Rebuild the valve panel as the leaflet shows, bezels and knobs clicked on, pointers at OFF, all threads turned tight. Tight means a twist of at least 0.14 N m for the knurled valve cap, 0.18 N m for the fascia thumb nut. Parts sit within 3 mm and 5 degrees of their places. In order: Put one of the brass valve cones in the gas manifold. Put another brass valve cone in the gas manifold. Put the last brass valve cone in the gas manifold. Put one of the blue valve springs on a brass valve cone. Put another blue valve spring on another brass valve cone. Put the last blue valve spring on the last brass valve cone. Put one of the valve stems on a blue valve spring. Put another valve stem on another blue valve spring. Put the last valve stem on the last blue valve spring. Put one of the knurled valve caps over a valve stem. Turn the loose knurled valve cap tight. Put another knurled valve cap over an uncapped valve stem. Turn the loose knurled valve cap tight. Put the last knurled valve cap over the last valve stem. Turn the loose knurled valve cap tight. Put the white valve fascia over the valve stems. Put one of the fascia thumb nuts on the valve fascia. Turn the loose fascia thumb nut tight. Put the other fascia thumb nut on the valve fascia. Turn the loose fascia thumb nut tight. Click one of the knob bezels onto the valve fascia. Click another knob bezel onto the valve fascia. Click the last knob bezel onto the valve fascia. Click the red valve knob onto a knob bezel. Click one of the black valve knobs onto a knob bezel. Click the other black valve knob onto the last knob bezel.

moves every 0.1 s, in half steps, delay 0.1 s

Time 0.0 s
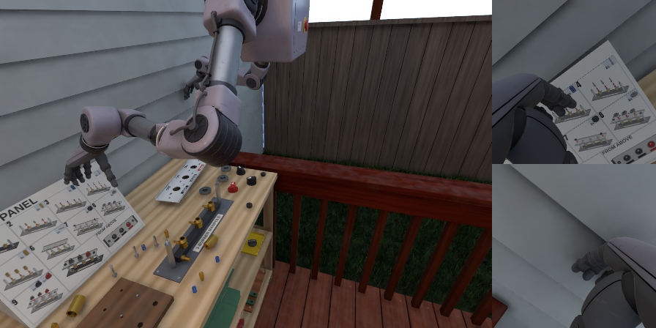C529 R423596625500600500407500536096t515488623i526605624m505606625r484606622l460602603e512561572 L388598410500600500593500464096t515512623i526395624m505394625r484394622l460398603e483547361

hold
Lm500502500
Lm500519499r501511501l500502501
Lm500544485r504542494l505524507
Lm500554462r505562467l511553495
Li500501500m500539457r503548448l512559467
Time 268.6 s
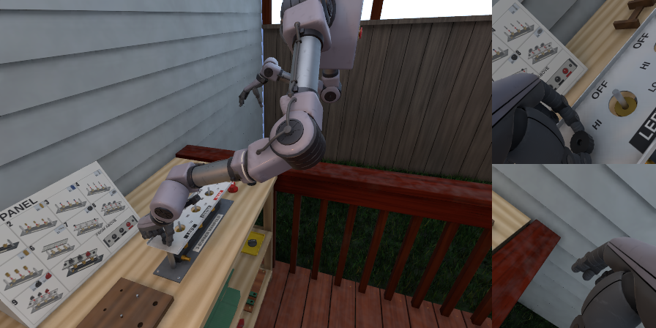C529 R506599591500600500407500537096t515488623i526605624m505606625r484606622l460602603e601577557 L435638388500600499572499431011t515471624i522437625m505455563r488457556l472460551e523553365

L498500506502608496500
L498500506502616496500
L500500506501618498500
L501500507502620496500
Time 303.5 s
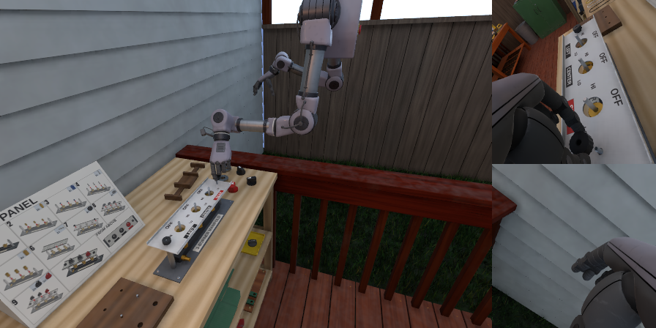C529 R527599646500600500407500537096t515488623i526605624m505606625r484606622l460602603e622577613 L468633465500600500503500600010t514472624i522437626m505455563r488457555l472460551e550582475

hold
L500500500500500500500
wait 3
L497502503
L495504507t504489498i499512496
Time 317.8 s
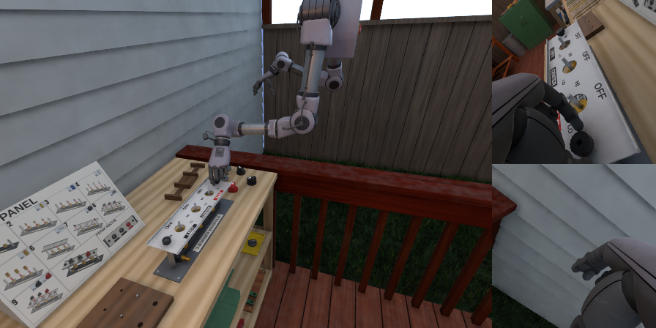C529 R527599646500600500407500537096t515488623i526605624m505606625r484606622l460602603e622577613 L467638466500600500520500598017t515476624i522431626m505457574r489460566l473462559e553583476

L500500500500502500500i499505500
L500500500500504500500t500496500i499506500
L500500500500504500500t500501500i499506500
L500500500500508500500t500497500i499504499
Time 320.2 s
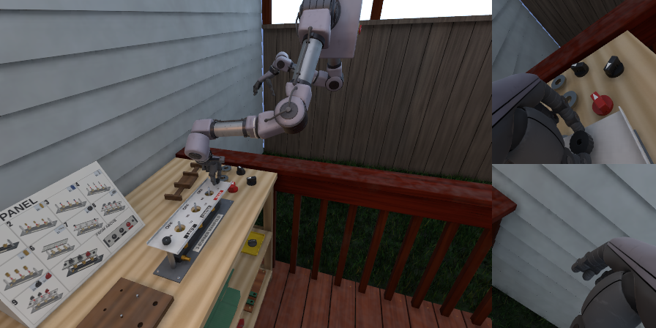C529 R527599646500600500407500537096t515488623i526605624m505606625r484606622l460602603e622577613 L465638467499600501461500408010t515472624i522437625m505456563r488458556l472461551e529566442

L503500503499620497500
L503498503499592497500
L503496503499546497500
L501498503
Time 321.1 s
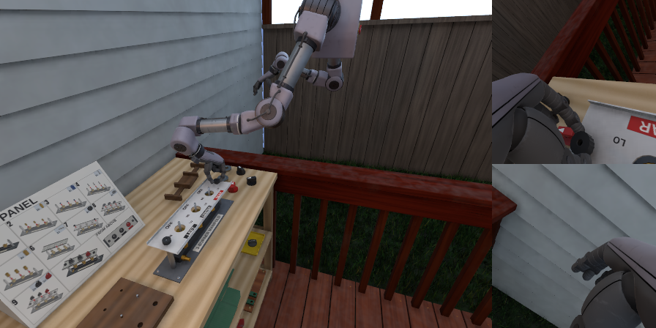C529 R527599646500600500407500537096t515488623i526605624m505606625r484606622l460602603e622577613 L466638468500600501414500448011t515472624i522437626m505455563r488457556l472460551e520569459

L500500500500498500500
L500498500500488500500t500501500i500499500
L500500500500474500500i500499500
L499500497500446500500t500504500i500496500
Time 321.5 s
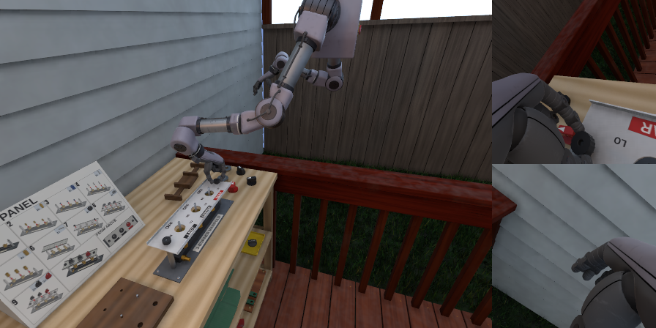C529 R527599646500600500407500537096t515488623i526605624m505606625r484606622l460602603e622577613 L466638468500600500418500443014t515475624i522436626m505456564r488458557l472461551e520569457

L497502497500412500500
L498500495500388500500t500502500i500497500m500500502r500500501l500500501
L498500495502380501500t500499500i500498500m500501505r500501505l500501504
L500498496502380501500t500499500m500500506r500501505l501502505
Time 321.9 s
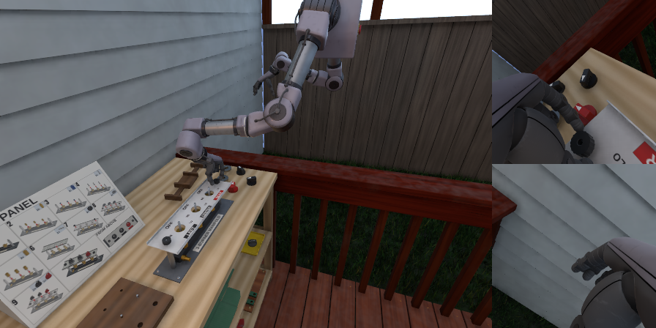C529 R527599646500600500407500537096t515488623i526605624m505606625r484606622l460602603e622577613 L465638467500600499467499406019t515478624i522432626m505456565r488458557l472461552e532565439

L500500496502380501500m500500506r500501506l500502505
L499500497502384501500m500500505r500501505l500500504
L502500496501388503500m500500504l500500503
L501500498501394503500
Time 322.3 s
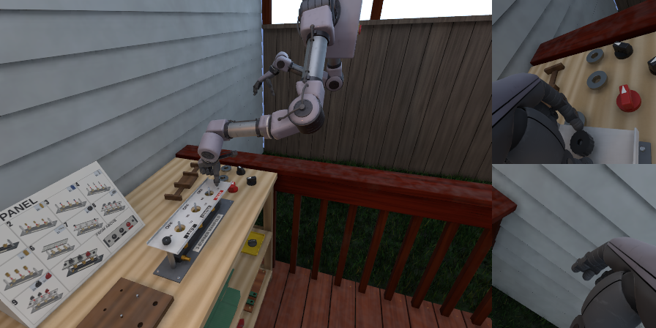C529 R527599646500600500407500537096t515488623i526605624m505606625r484606622l460602603e622577613 L465638466502600499547499412018t515477624i522431626m505456573r489460565l473462558e550561428

L503500499501396503500m500500501l500500501
L503500499498396504500
L503500499498396504500
L503500499499390502500
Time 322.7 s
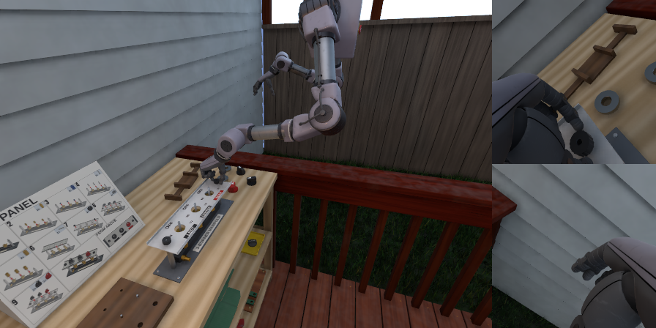C529 R527599646500600500407500537096t515488623i526605624m505606625r484606622l460602603e622577613 L466638466501600501594499466018t515477624i522431626m505456574r489460566l473463559e564569437

L503500499497384501500
L503500499496378500500
L504498502496378500500
L504498502497380501500
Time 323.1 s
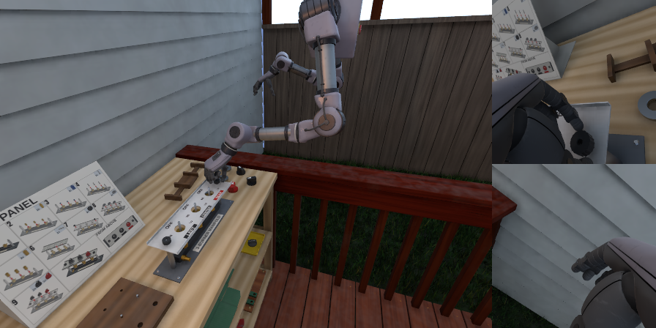C529 R527599646500600500407500537096t515488623i526605624m505606625r484606622l460602603e622577613 L466638465501600501589499546018t515477624i522431626m505456574r489460566l473462559e566579459

L503500503497380501500
L503500503496380498500
L501498503496416498500
L500496500496460498500
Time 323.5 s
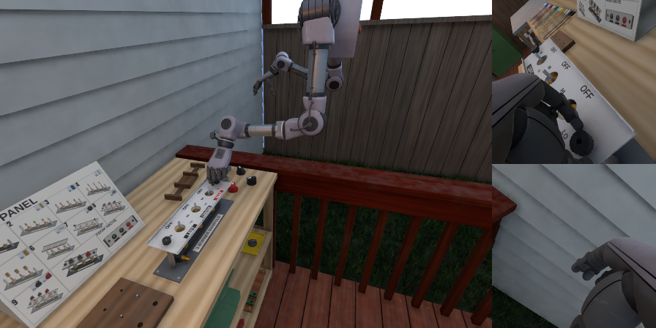C529 R527599646500600500407500537096t515488623i526605624m505606625r484606622l460602603e622577613 L467638466499600501528499596018t515477624i522431626m505456574r489460566l473462559e554583474

hold
L502500501
hold
hold
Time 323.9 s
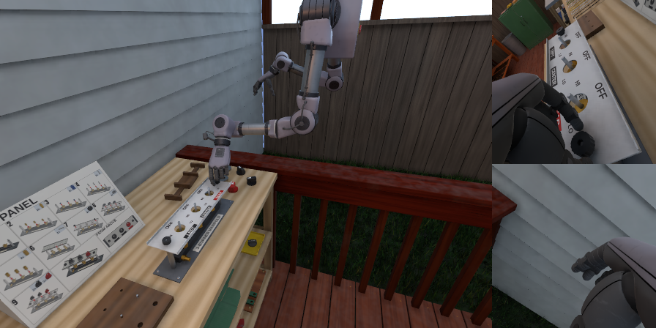C529 R527599646500600500407500537096t515488623i526605624m505606625r484606622l460602603e622577613 L467638466500600500520500598018t515477624i522431626m505456574r489460566l473462559e553583475

L500500500500502500500t500498500i500503500
Lt500495500i500505500
L500500500500502500500i500506500
L500500500500504500500t500496500i500506500
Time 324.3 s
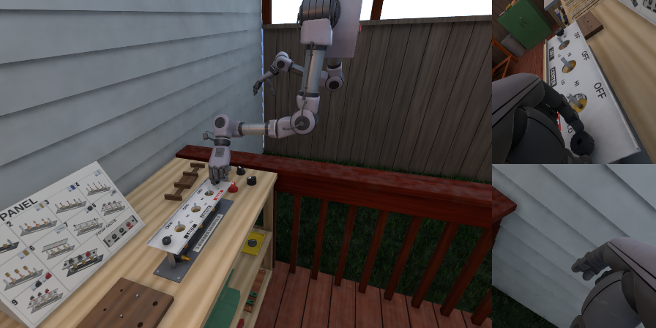C529 R527599646500600500407500537096t515488623i526605624m505606625r484606622l460602603e622577613 L467638466500600500521500598013t515473624i522435626m505456574r489460566l473462559e553583475

L500500500500508500500t500499500i500502500
L500500500500512500500t501496499i500505498m500500499
L500500500500522500500t501491498i499509497m500500497r500500497l500500498
L501500498500536500500t501489497i499512496
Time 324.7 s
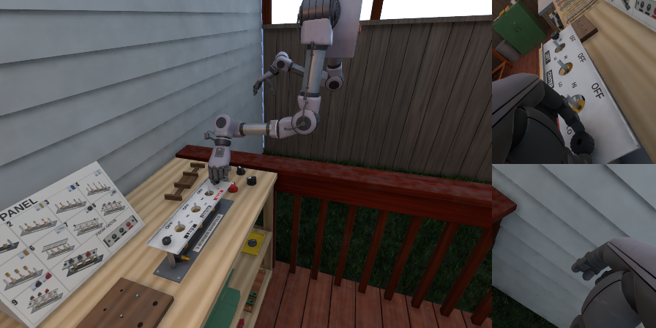C529 R527599646500600500407500537096t515488623i526605624m505606625r484606622l460602603e622577613 L467638466500600500527500596011t515473624i522436626m505456573r489460565l473462559e554583475

L499502497500570500500m500500497r500500497l500500497
L497502497501598498500t500489497i499512496m500500497r500500497
L496500498501616498500m500500497l500500498
L496500498502620501500m500500497r500500497l500500498
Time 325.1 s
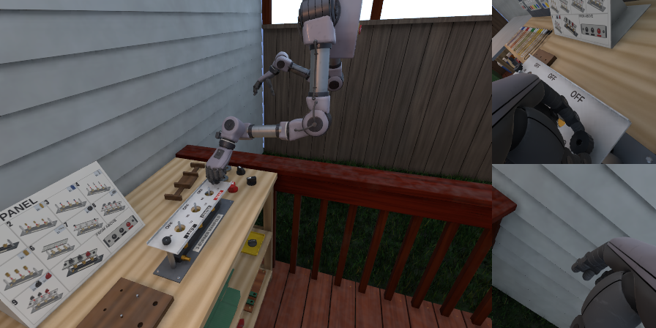C529 R527599646500600500407500537096t515488623i526605624m505606625r484606622l460602603e622577613 L466638466502600500579499561010t515472624i522437625m505456569r489460561l473462556e565580462

L496500500504620502500m500500497r500499497l500500498
L496500500502618501500
L497500501502614501500t502489498m500500497r500499498l500499498
L497500503502612501500
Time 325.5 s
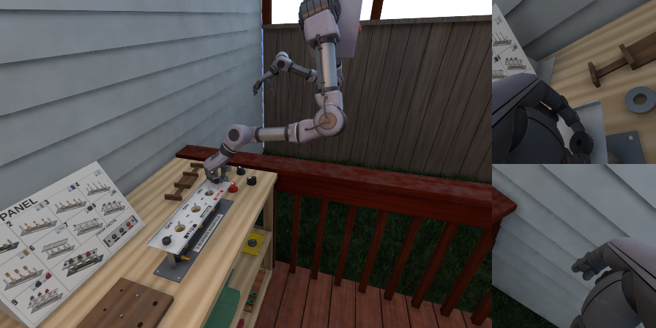C529 R527599646500600500407500537096t515488623i526605624m505606625r484606622l460602603e622577613 L466638466501600499600499494010t514472624i522437625m505456566r488459558l473462554e567574445

L497500503503610499500
L498500504503606499500t502489497m500499498r500499499l500499498
L499500502503606499500
L498500504503610497500
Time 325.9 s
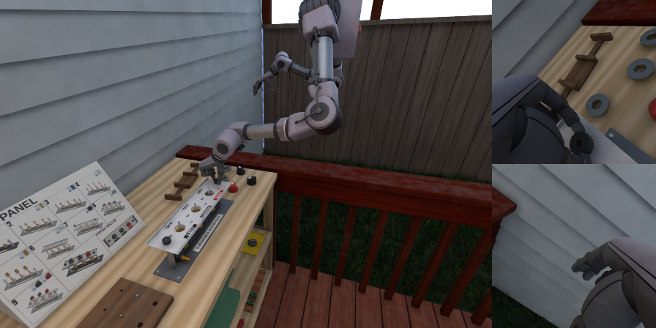C529 R527599646500600500407500537096t515488623i526605624m505606625r484606622l460602603e622577613 L465638466500600498560499420010t515472624i522437625m505455563r488458556l472461551e552562428

L500500504503612497500
L500498504503616499500
L502500505503620499500
L502500505502620496500
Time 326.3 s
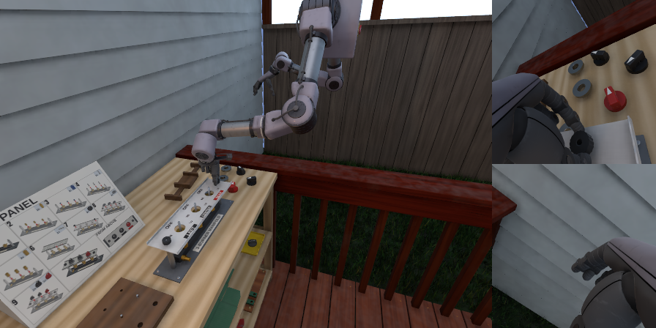C529 R527599646500600500407500537096t515488623i526605624m505606625r484606622l460602603e622577613 L465638467499600499484499401010t515472624i522437625m505455562r488458556l472461551e534564437

L502500505502620496500
L505500504499622497500
L505498504499600497500
L503498503499554497500
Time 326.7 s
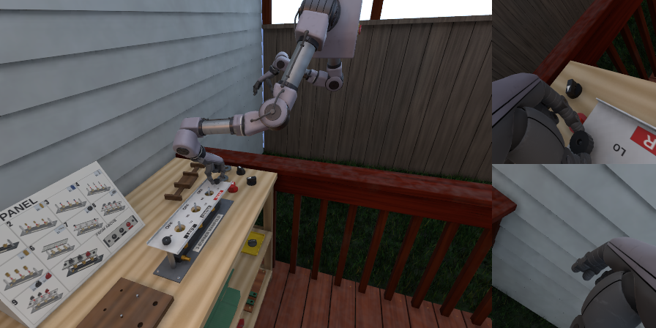C529 R527599646500600500407500537096t515488623i526605624m505606625r484606622l460602603e622577613 L466638468499600500423500437011t515472624i522437625m505455562r488458556l472461551e523568452

L501498503499518497500
L501498503499504497500
hold
hold
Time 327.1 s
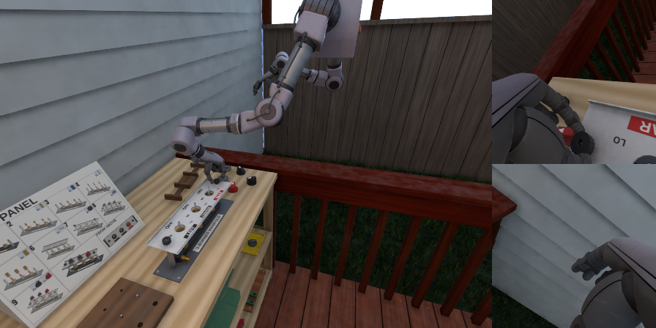C529 R527599646500600500407500537096t515488623i526605624m505606625r484606622l460602603e622577613 L466638468500600500414500449011t515472624i522438625m505455562r488458556l472461551e519569459

L499500502t501493499i500506499l500499500
L499500502500498500500t500499500i500501500l500499500
L500500500500496500500t500501500i500499500l500501500
L500500500500494500500l500501500
L499500502500484500500i500499500
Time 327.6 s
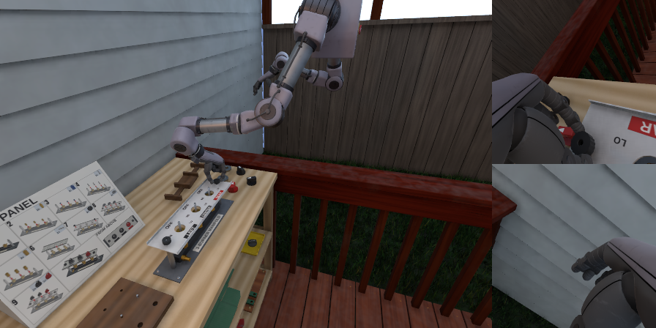C529 R527599646500600500407500537096t515488623i526605624m505606625r484606622l460602603e622577613 L466638468500600500415500447014t515474624i522436626m505455562r488458556l472461551e519569459

L500500500500466500500t500501500
L499500497500432500500t500504500i500496500
L498500495500400500500i500497500
L498500495500384500500i500497500m500500502r500501502l500500501
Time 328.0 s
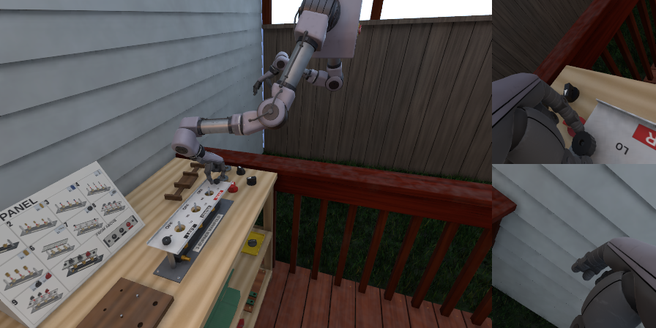C529 R527599646500600500407500537096t515488623i526605624m505606625r484606622l460602603e622577613 L465638468500600500438500422017t515477624i522434626m505455562r488458556l472461551e525567448

L498500495500380500500t500499500i500498500m500501506r500501505l500501504
L499500497500378500500m500502507r500501505l500501505
L500500496501380503500t500499500i500499500m500501507r500501506l500501505
L502500496501386503500m500500506r500501505l500501504
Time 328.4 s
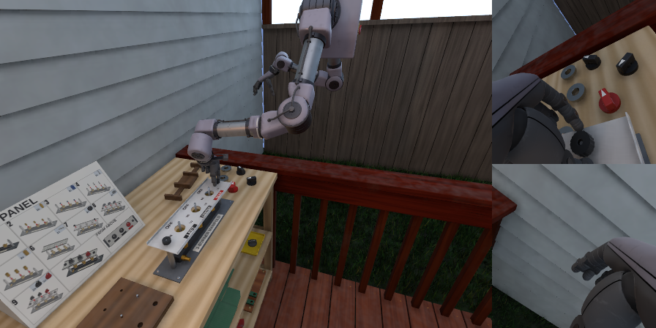C529 R527599646500600500407500537096t515488623i526605624m505606625r484606622l460602603e622577613 L465638467502600499517498401018t515477624i522431626m505457569r489459561l473462555e543562430

L502500496501392503500l500500503
L503500499501394503500r500500502l500500502
L503500499500394504500
L503500499498394504500
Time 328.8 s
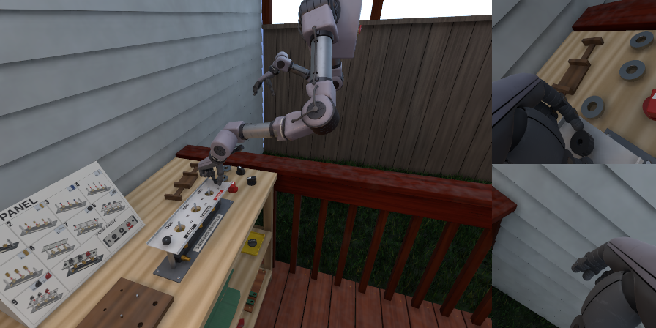C529 R527599646500600500407500537096t515488623i526605624m505606625r484606622l460602603e622577613 L465638466502600500575498434018t515477624i522431626m505457574r489460565l473462559e555563429

L503500499499390502500
L502500501497386501500
L503500499497382503500
L502498501497380503500
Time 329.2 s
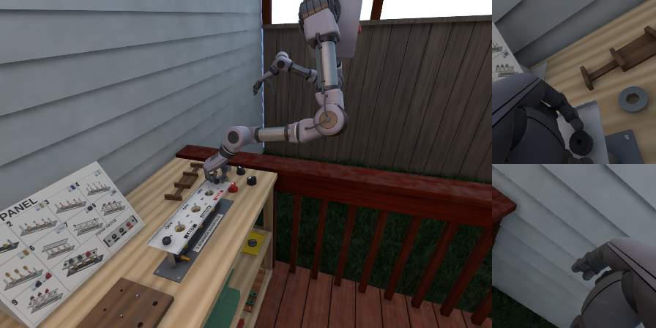C529 R527599646500600500407500537096t515488623i526605624m505606625r484606622l460602603e622577613 L466638466502600501599498515018t515477624i522431626m505457574r489460566l473462559e567576450

L504500502496380500500
L504498502496378498500
L503498503496376498500
L503498503496396500500
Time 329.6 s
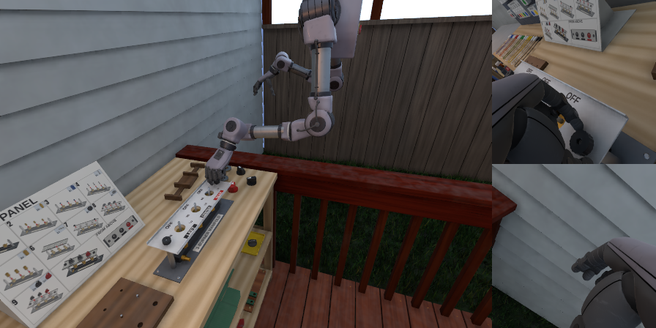C529 R527599646500600500407500537096t515488623i526605624m505606625r484606622l460602603e622577613 L467638466500600501555499583018t515477624i522431626m505457574r489460566l473462559e559582470

L501498503496438500500
hold
L503500499499496497500
L500500500
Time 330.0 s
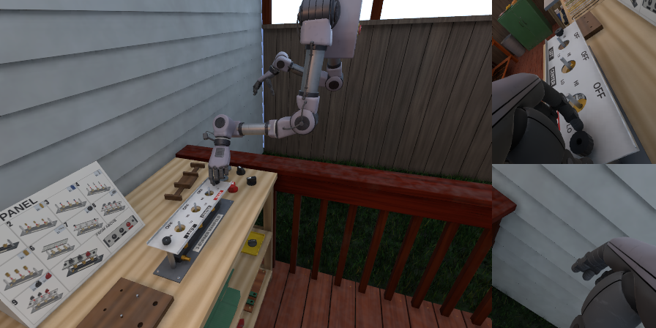C529 R527599646500600500407500537096t515488623i526605624m505606625r484606622l460602603e622577613 L467638466500600500520500598018t515477624i522431626m505457574r489460566l473462559e553583476

hold
Lt500497500i500503500
L500500500500502500500t500495500i500505500
L500500500t500495500i500505500
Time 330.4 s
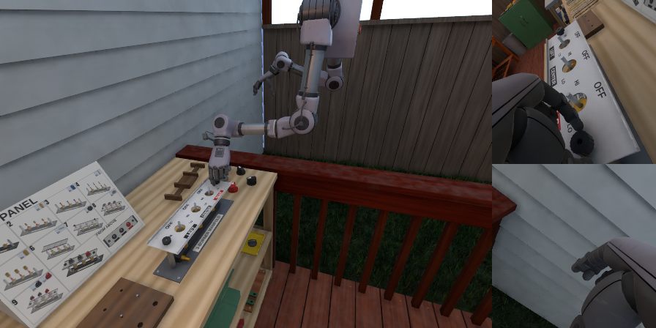C529 R527599646500600500407500537096t515488623i526605624m505606625r484606622l460602603e622577613 L467638466501600500520500598016t515475624i522433626m505457574r489460566l473462559e552583476

L500500500500504500500t500495500i500505500
L501500498500506500500t500499500i500502500
L501500498500508500500t500495499i499506498r500500499
L500500500500514500500t500491498i499509497m500500497r500500497l500500498
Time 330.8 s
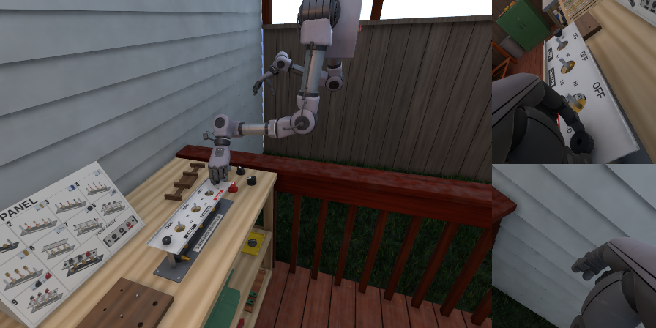C529 R527599646500600500407500537096t515488623i526605624m505606625r484606622l460602603e622577613 L467638466500600500523500597012t515473625i522436626m505457574r489460566l473462559e553583475

L500500500500524500500t500488496i499511496
L500500500500546500500t501489497m500500497r500500497l500500497
L499502497500578500500t502488497i499512496m500500497r500500497
L497500497502606501500m500500497l500500498
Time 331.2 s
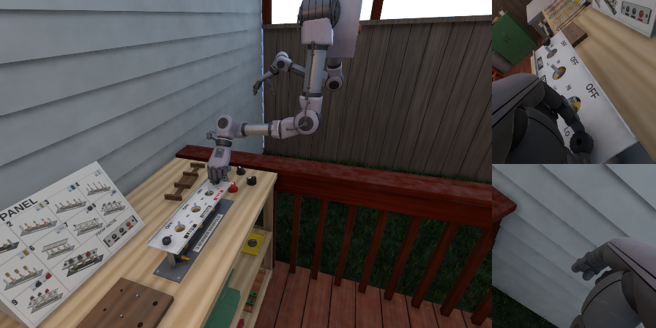C529 R527599646500600500407500537096t515488623i526605624m505606625r484606622l460602603e622577613 L467638466501600500546500589010t514471624i522436625m505457570r489460562l473462556e560582470

L497500497502618501500m500500497r500500497l500500498
L494500498502622501500
L494500500502622501500m500500497r500499497l500499498
L496500500502618501500
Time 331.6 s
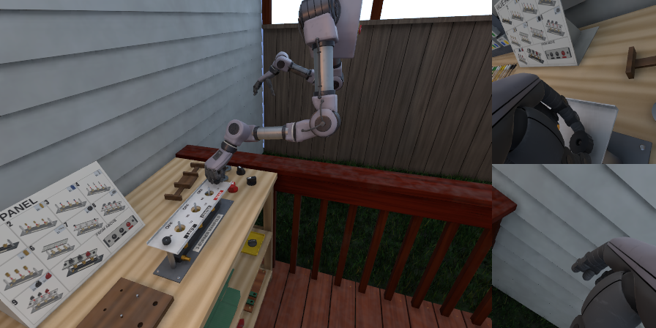C529 R527599646500600500407500537096t515488623i526605624m505606625r484606622l460602603e622577613 L466638466501600499596499527010t515472624i522437625m505456567r489460559l473462554e567576449

L496500500504614502500i499511497m500500497r500499498l500499498
L497500503504608502500
L497500503503606499500
L497500503501606498500m500499499r500499499l500499499
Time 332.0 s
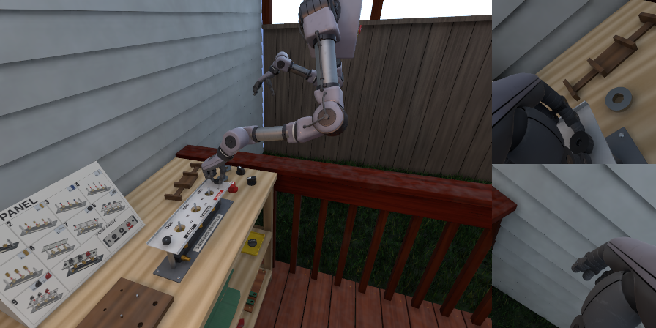C529 R527599646500600500407500537096t515488623i526605624m505606625r484606622l460602603e622577613 L465638466500600499587500451010t515472624i522437625m505456564r488459557l473461552e559565431

L497500503501608498500
L498500504503612499500
L498498504504614500500
L500498504503620499500
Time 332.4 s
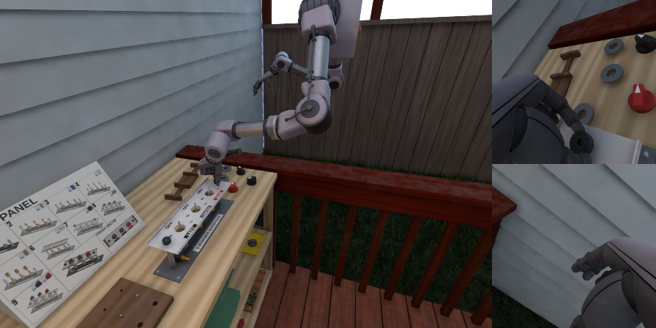C529 R527599646500600500407500537096t515488623i526605624m505606625r484606622l460602603e622577613 L465639467500600499530499405010t515472624i522437626m505455563r488458556l472460551e542562430

L500500506501622498500
L500500504501620498500
L502500505502618496500
L503500503499618497500
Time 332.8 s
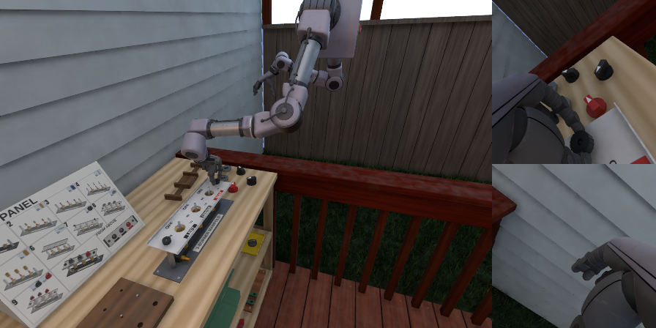C529 R527599646500600500407500537096t515488623i526605624m505606625r484606622l460602603e622577613 L465639467499600500450500414010t515471624i522437626m505455563r488458556l472460551e525567448

L502498505499590497500
L503498503499542497500
L501498503
hold
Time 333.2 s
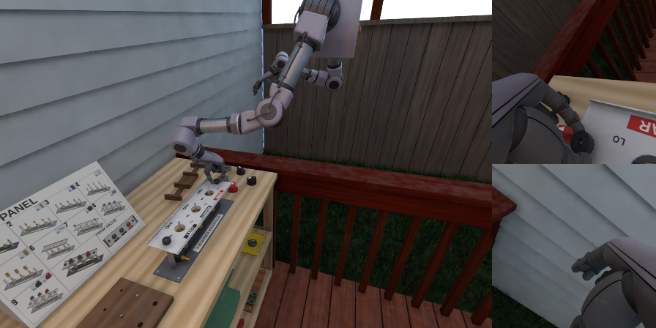C529 R527599646500600500407500537096t515488623i526605624m505606625r484606622l460602603e622577613 L466638467500600501414500449010t515472624i522437626m505455563r488458556l472460551e519569459

Lt501489497i499510497r500499500
L499500502t501495499i500505499
L499500502500498500500t500499500i500499500r500501500
Lt500501500r500501500
L499500502500496500500i500499500
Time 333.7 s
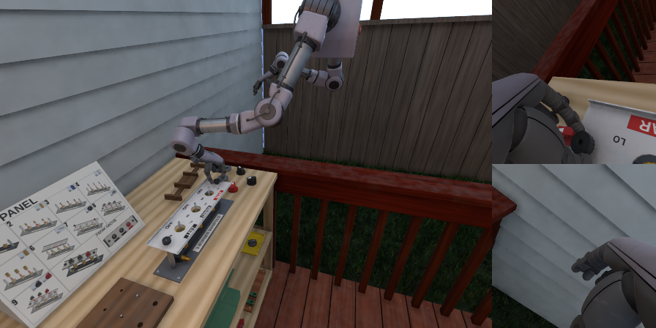C529 R527599646500600500407500537096t515488623i526605624m505606625r484606622l460602603e622577613 L466638468500600500414500448013t515473625i522436626m505455563r488458556l472460551e519569459

L499500502500486500500t500501500i500499500
L500500500500474500500t500501500i500498500
L499500497498444499500t500505500i501495500m500500502r500500502l500501501
L497502497500408500500t500504500m500501506r500501505l500501504
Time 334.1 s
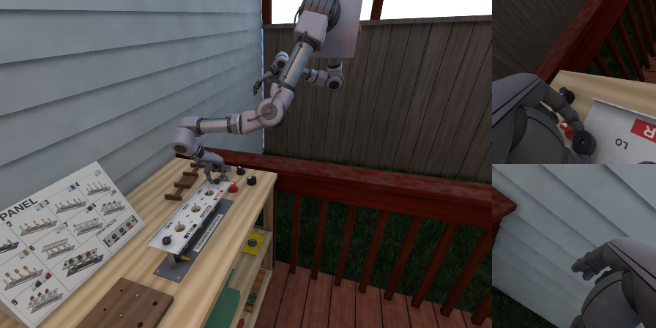C529 R527599646500600500407500537096t515488623i526605624m505606625r484606622l460602603e622577613 L465638468500600500426500432016t515476625i522433626m505455563r488458556l472461551e521568455

L498500495500384500500t500502500m500500506r500501505l500501504
L499500493500380500500t500499500m500500506r500501506l500501505
L499500497502380501500m500500505r500501505l500501504
L499500497501378503500m500501504r500501504l500501503
